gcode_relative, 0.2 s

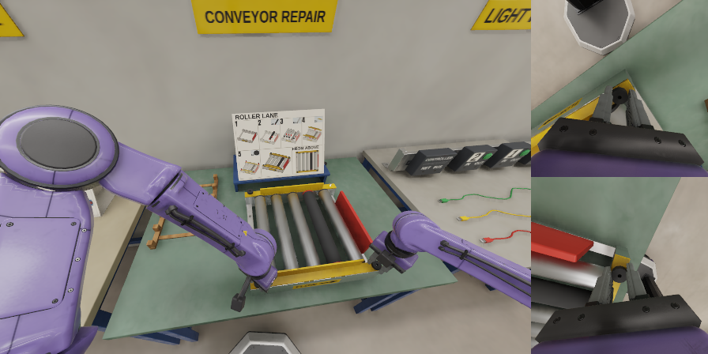R 364 -345 95, 0 0 -100, -78 -62 0, 26. L 300 30 96, 0 0 -100, 56 83 0, 27. Base. Camera 132 2 685, 72 3 -69, 4 -100 0

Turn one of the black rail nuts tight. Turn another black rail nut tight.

T1 G91 G1 X-0.4 Y-0.2 Z-0.1 A-0.1 B0.0 C-22.4 S12.7
T2 G91 G1 X-0.1 Y0.4 Z-0.1 A0.0 B-0.1 C-22.1 S13.0
